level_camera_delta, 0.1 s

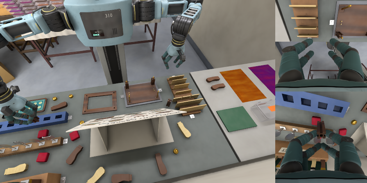R -477 530 223, 6 98 -19, 93 1 37, 12, tips 19 -14 130, 19 14 131, -19 5 127, -19 -5 127. L 189 511 541, 0 100 0, -98 0 -18, 39, tips 19 28 131, 19 -28 131, -19 -28 131, -19 28 131. Base. Camera 691, 0 82 57, 100 1 0

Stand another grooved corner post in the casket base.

R575494527501503499488t500527484i500458469m500471477r500530477 L500500500500500500499t500500500i500500500m500500500r500500499
